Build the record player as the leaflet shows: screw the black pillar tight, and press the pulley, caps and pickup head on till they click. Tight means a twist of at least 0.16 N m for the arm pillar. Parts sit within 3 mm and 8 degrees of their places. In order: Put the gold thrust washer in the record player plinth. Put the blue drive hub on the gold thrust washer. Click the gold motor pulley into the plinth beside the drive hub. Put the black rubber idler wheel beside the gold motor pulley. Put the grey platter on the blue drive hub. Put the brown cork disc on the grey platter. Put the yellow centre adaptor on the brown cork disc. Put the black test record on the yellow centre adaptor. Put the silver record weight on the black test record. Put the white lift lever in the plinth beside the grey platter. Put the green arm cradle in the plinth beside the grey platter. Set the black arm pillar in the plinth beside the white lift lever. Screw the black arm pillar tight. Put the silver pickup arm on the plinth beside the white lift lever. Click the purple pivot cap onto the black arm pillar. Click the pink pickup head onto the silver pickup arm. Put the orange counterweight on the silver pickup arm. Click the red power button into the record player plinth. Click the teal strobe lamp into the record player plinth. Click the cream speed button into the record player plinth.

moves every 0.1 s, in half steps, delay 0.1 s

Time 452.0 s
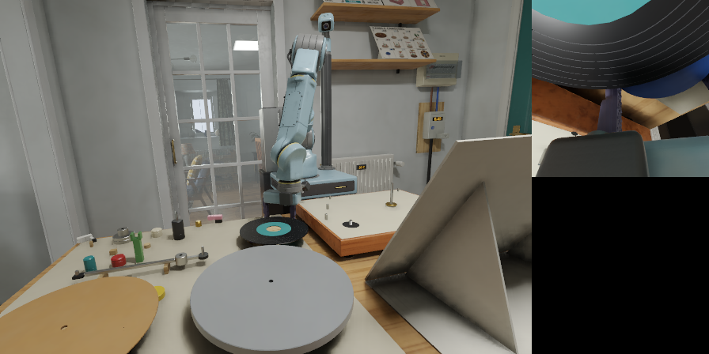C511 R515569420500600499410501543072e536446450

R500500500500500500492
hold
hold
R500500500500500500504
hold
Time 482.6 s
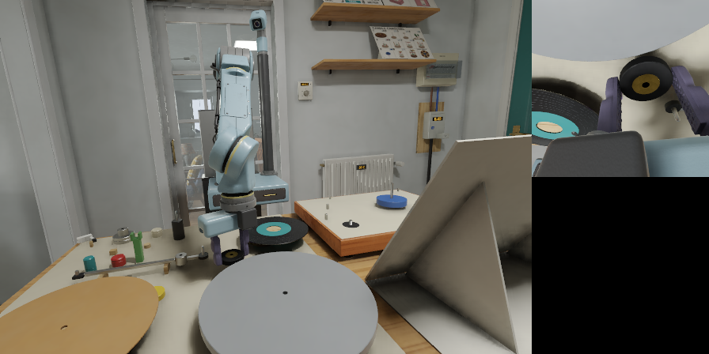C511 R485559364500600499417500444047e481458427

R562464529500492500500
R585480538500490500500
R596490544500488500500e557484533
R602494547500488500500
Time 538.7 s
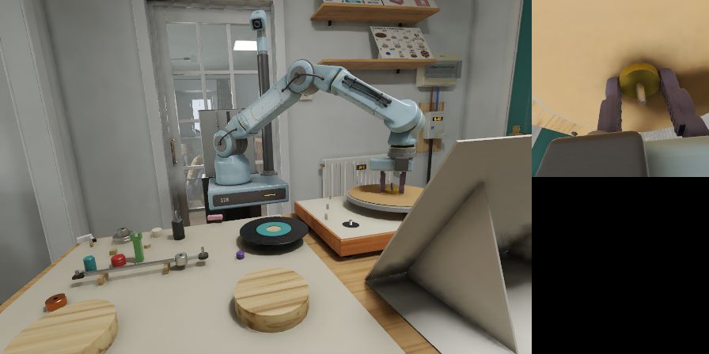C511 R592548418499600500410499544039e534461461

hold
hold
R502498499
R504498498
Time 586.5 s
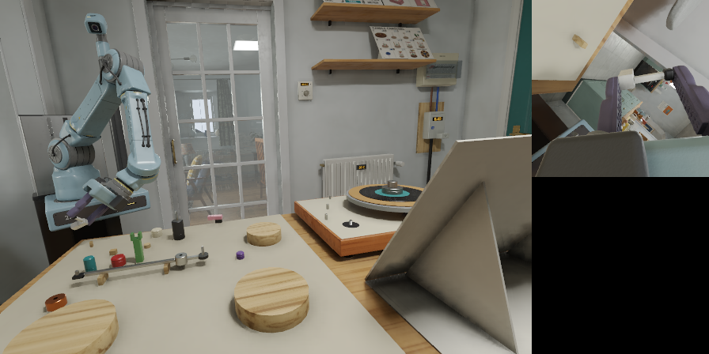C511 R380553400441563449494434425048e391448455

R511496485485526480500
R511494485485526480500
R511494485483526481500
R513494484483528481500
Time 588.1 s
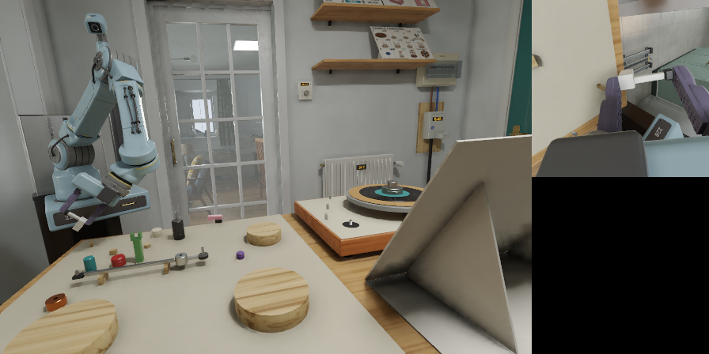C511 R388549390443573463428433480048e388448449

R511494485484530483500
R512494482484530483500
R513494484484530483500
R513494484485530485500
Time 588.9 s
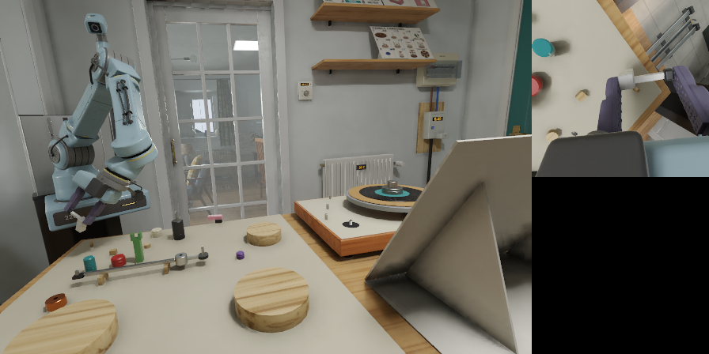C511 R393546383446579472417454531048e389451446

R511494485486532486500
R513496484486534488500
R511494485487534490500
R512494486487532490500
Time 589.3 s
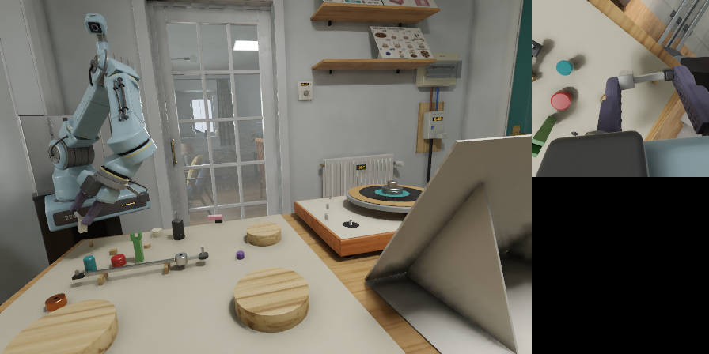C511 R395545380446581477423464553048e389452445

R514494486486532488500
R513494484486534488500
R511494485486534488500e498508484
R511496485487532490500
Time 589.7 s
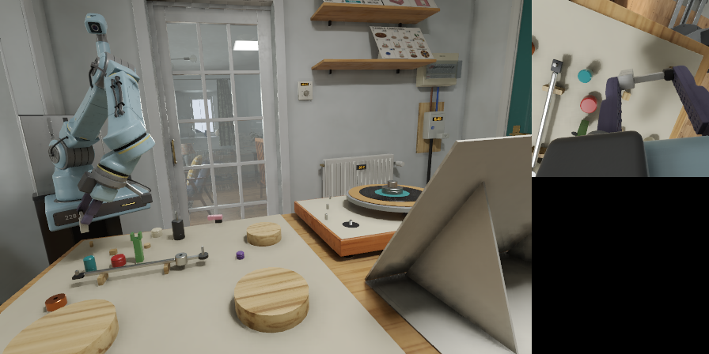C511 R398544377448584482439478576048e390455442

R513496484487534490500
R514494486486534488500
R514494486486532488500
R511494485487532490500
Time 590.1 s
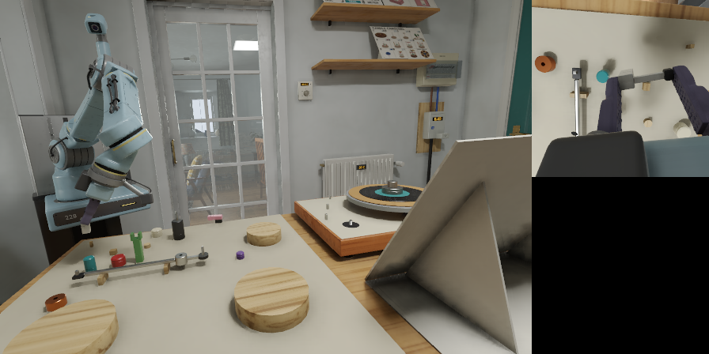C511 R401543374451586486456489589048e390457440

R513496484487532490500
R511494485489530489500
R505496491493518494500
hold
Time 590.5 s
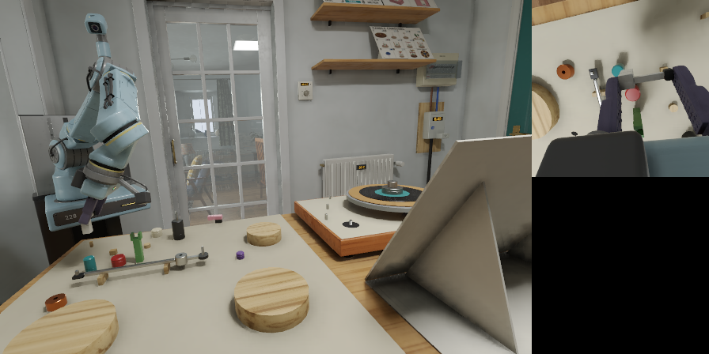C511 R403541370455589490478500598048e391459438

hold
R500500500500500500500
B500501500
B502504500
B506509500
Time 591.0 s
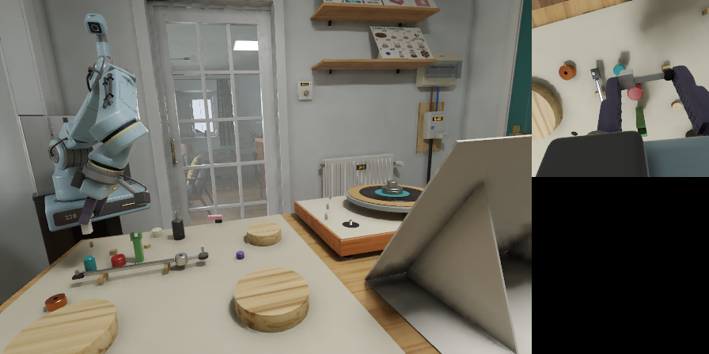C511 R403542371455589490478500598048e391459438

R502500499 B510517500
B514524500
B518530500
B521536500
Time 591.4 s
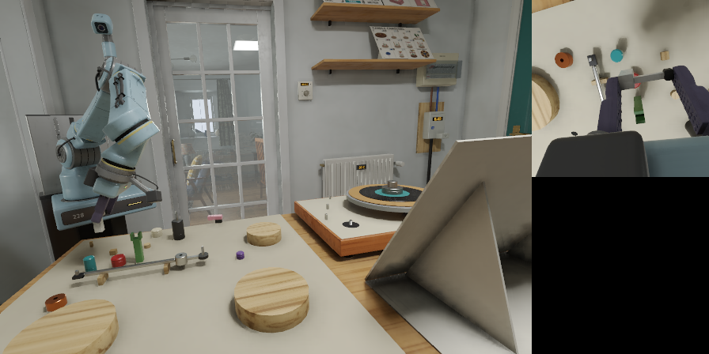C511 R410541372455589490478500598048e398459439

B523541500
B527547500
B530551500
B532554500
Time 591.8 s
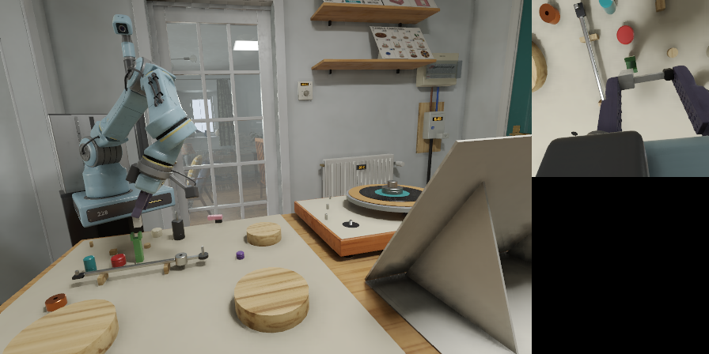C511 R430541376455589490478500598048e418459444

B533557500
B534560500
B535560500
B536561500
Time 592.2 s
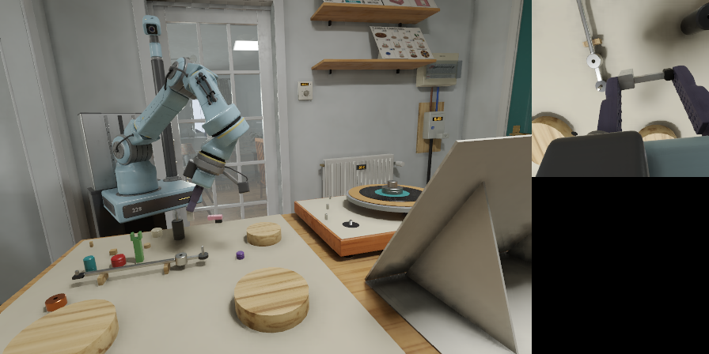C511 R462541383455589490478500598048e454459451

B536562500
B535560500
B534557500
B533556500
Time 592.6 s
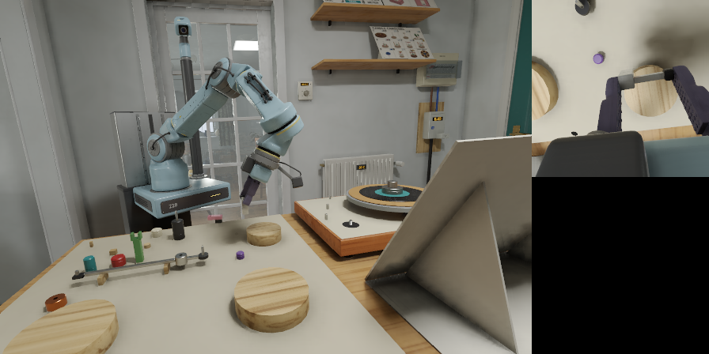C511 R492541389455589490478500598048e484459457

B530552500
B528549500
B525544500
B523539500
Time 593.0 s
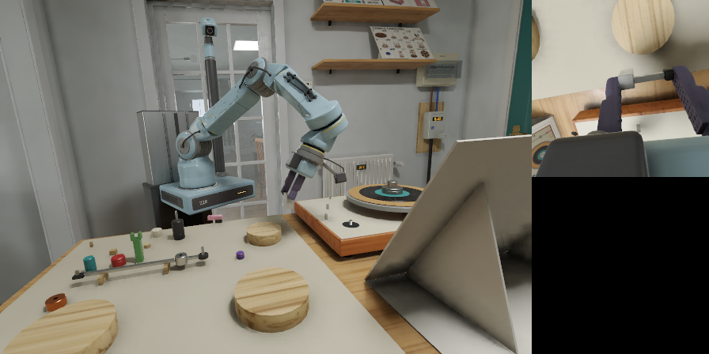C511 R518542395454588490478500598048e508459463

B520534500
B516528500
B512521500
B508514500
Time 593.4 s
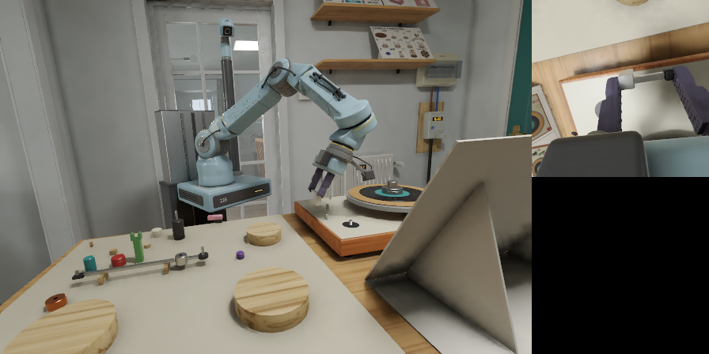C511 R534541398454588490478500598048e522459466

B504507500
hold
hold
hold
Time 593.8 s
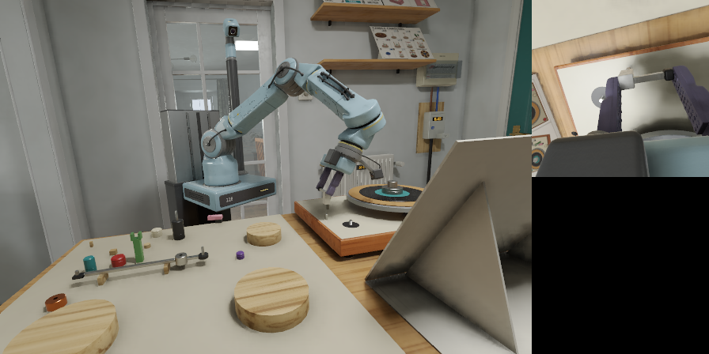C511 R537542399455588490478500598048e524459466

R500506500
R500510500
R500512500499502498500
R500512500
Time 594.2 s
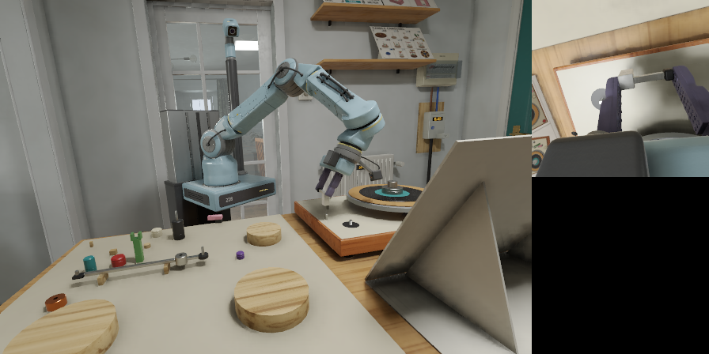C511 R536543399455589490478500598048e524460466

R500512500
R500512500
R500512500501500497500
R500512500
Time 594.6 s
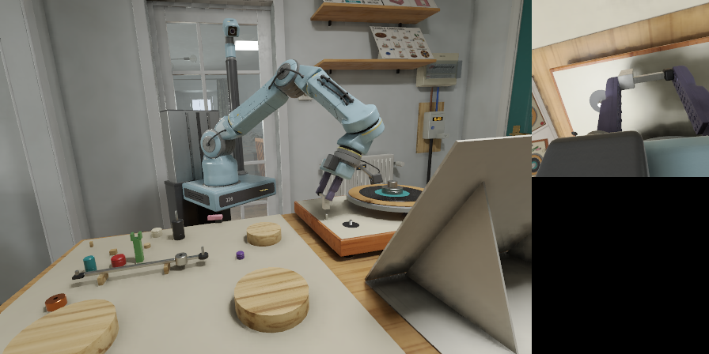C511 R536545399455589490479500598048e525461465

R500510500499502498500
R500510500
R500510500500500500500
R500512500
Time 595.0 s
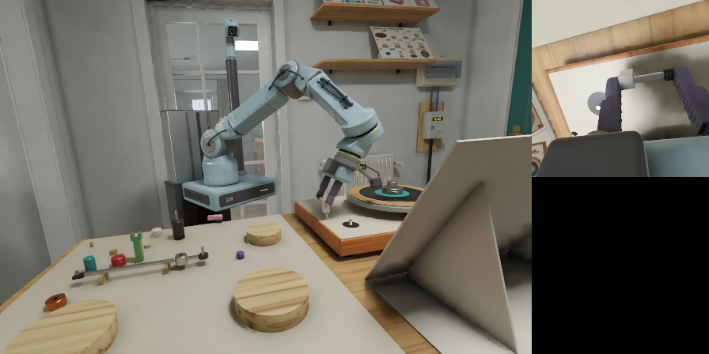C511 R536548399456589490480501598048e525462465

R502512499
R500512500
R500510500
R500510500
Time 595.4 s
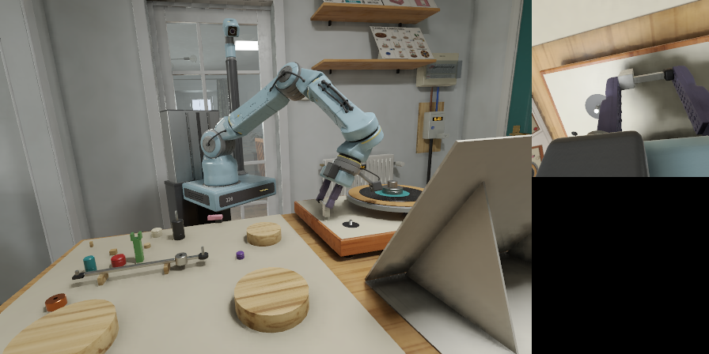C511 R536550399456589490480501598048e526464464

R500510500
R500508500
hold
hold
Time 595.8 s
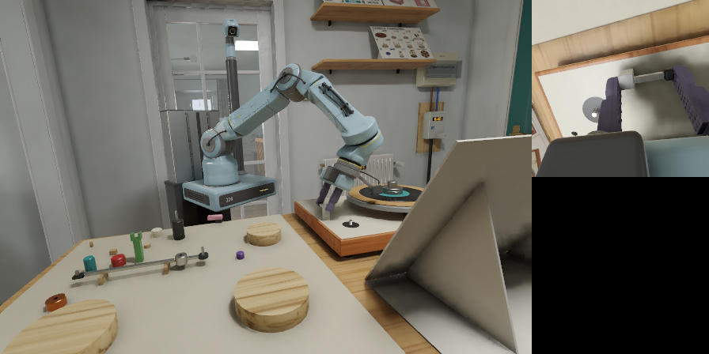C511 R536552399456589490480501598048e526464464

R500498500500500500510
R500500500500500500509
R500500500
hold
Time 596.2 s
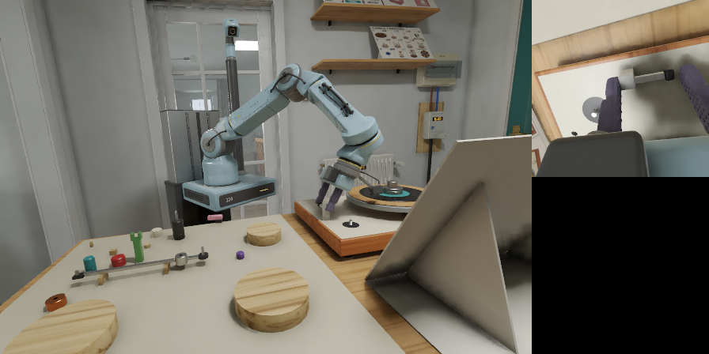C511 R536552399456589490480501598057e526464464

hold
R499498498
R500498496
hold
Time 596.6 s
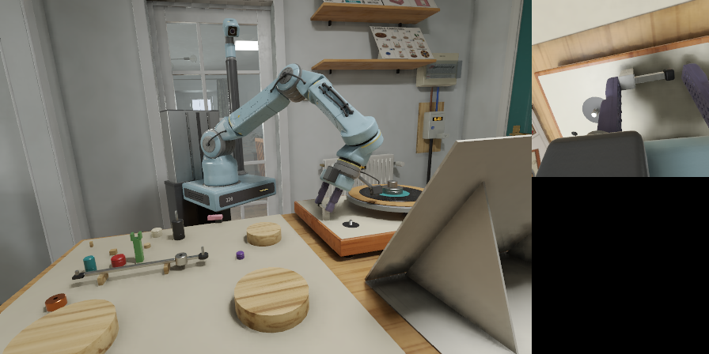C511 R536552399456589490480501598057e526464464

hold
R500494500
R500470500
R496448500500500500464
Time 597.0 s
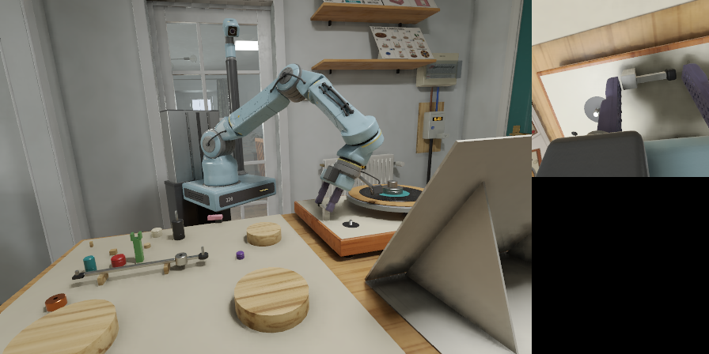C511 R536551398456589491480500598057e525463464

R470452495500500496500
R441472488501500493500
R416488481502500490500
R405498481504500490500
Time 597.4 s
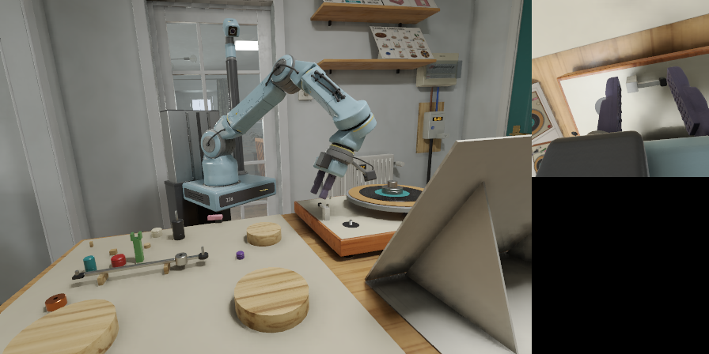C511 R528542396460591491480501598030e518454464

R401504480504500488500
R398506479502500488500
R398506479502500488500
R401504480504500488500
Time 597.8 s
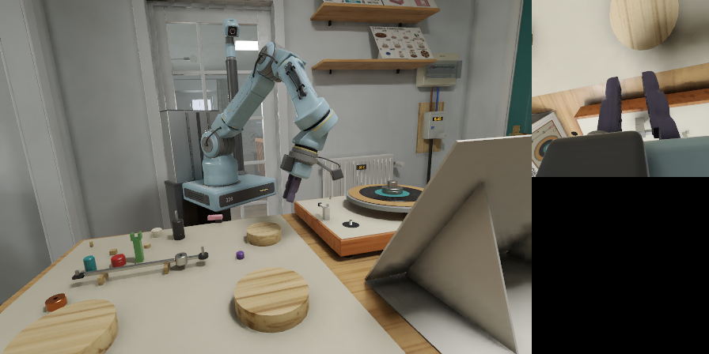C511 R509543393467594492479501598021e509448459

R401504480504500488500
R400506479502498490500
R400506479502498490500
R401506480504500488500
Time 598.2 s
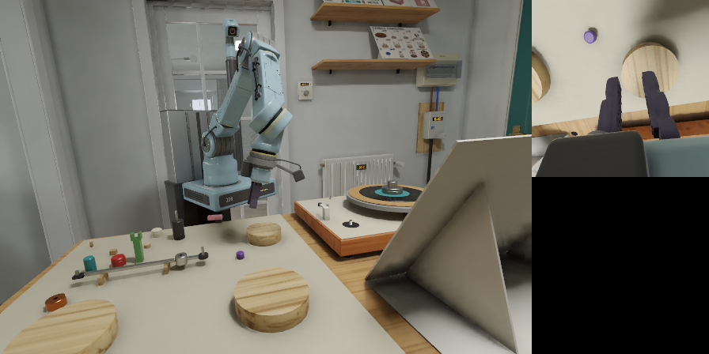C511 R484545388476597494478500598021e491442450

R398504479504500488500
R398506479502500488500e412492465
R401506480502500488500
R401504480502500488500
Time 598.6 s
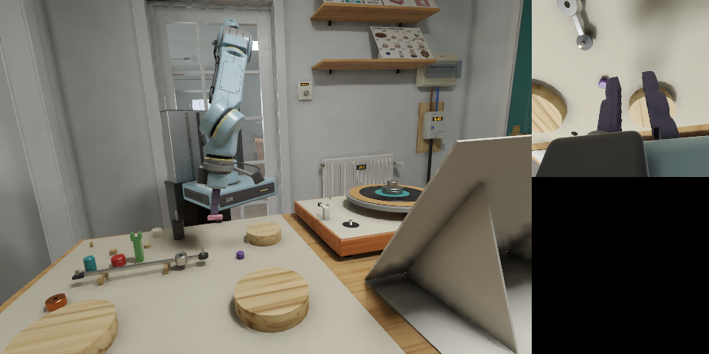C511 R465546384483599496478500598021e477440444

R403504480504500488500
R401506480504500488500
R401506480502500488500
R405506481502498488500
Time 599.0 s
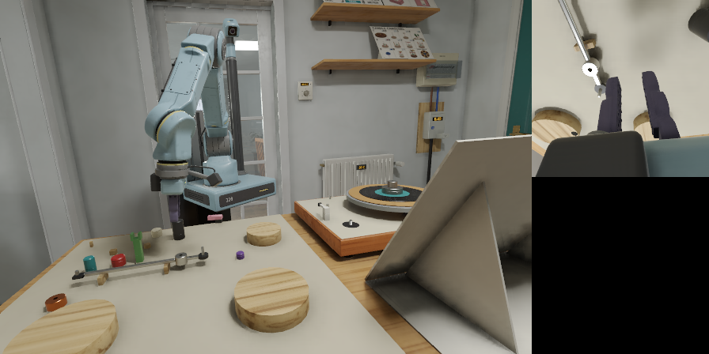C511 R441547379493600498478500598021e455442437

R421504483502498490500
R442504490501500493500
R470502495
hold
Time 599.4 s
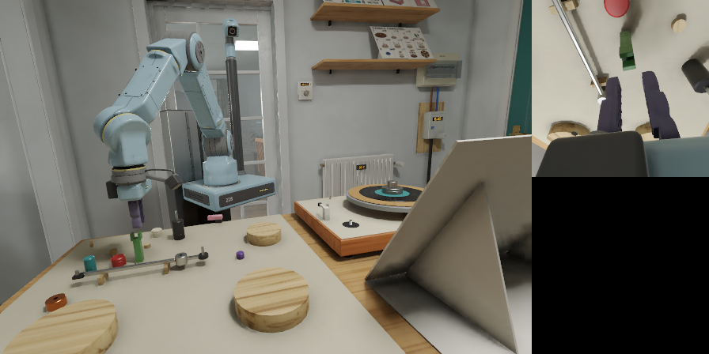C511 R425548376499600499477500597021e444445435

hold
R500500500
R497502499
R500512500
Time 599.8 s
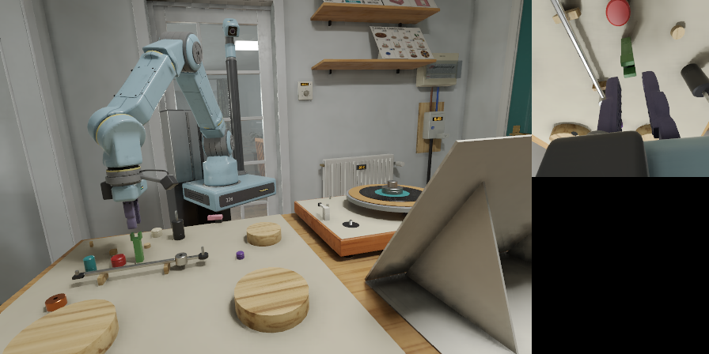C511 R425548376499600499477501597021e444445434

R502524499
R502536499
R502546499
R500546500
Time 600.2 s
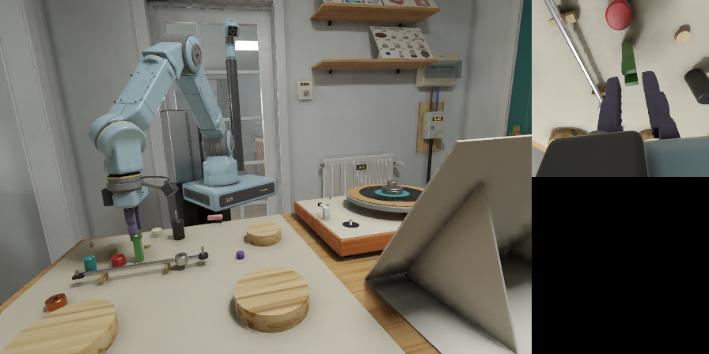C511 R425554376499600499477501597021e443449431

R500538500
R501526502
R500518504
R499508503499500498500
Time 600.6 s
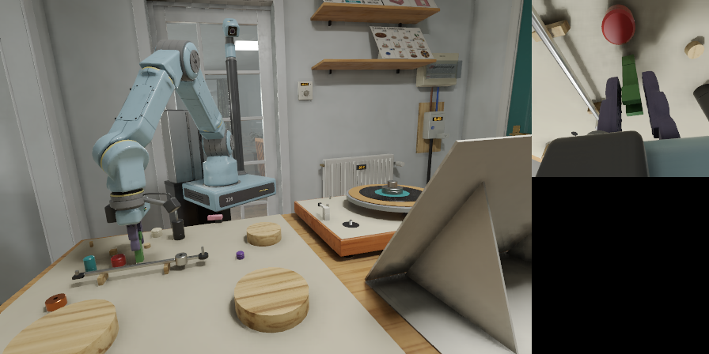C511 R425561376499600499477500597021e443452429

R500502500
hold
R500500500500500500479
hold
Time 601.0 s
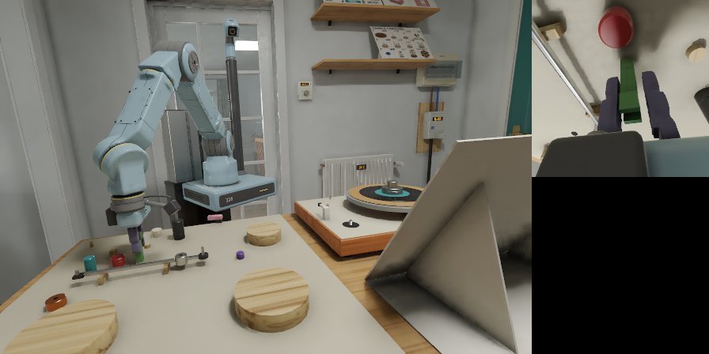C511 R425562376500600499477501597021e442452429

hold
hold
hold
hold
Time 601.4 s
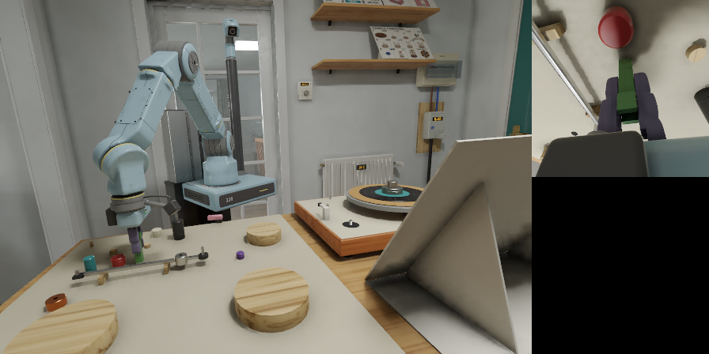C511 R425562376500600499477501597013e442452429

R500472500
R505448502
R531446511
R559462521
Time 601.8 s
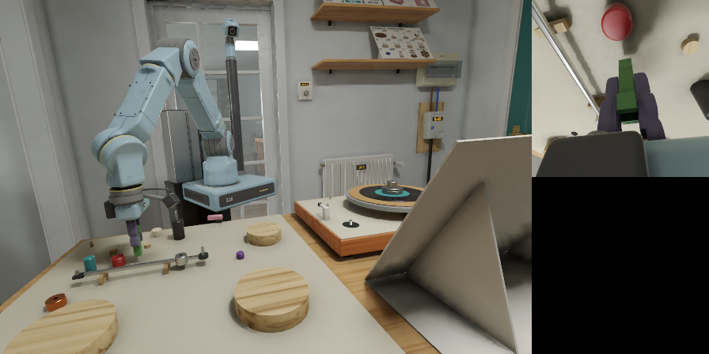C511 R426555377500600499478501597013e445447433

R581478529
R593486535
R600490537
R600490537e553478528
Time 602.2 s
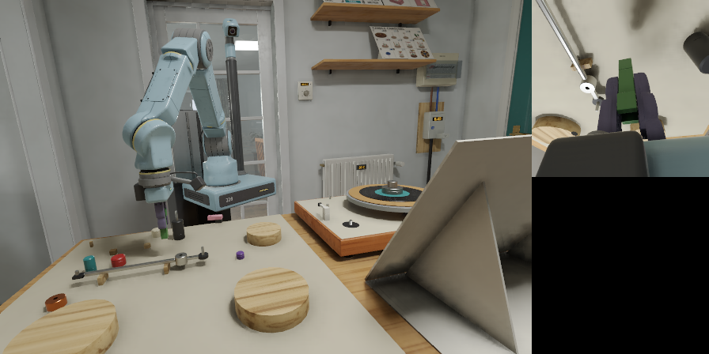C511 R441551382500600499477501597013e453442437

R600492537e553480528
R598492537e555484527
R597492536e553486530
R599490535e554488532
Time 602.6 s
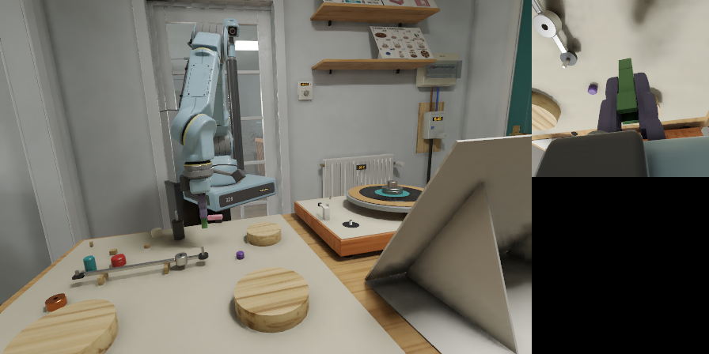C511 R466548391500600499477501597013e468436445

R597492536e553492530
R600492537e554492532
R600492537e552494532
R598490537500502500500e551498533
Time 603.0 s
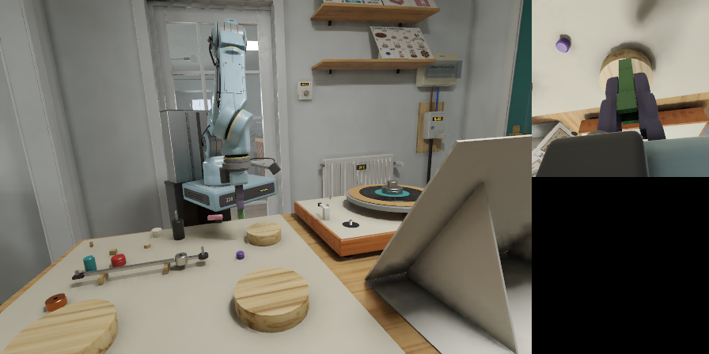C511 R487547399501600499477501597013e480435452

R595492536e550500531
R597492536
R599492535
R600492537
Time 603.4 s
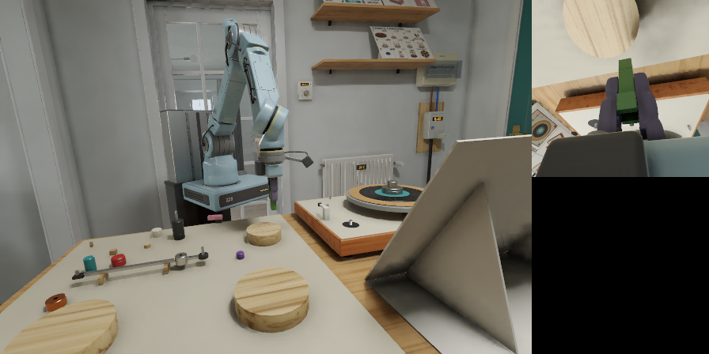C511 R508545407500600499478501598013e491435460

R598492537
R599492535
R596492534
R590494534
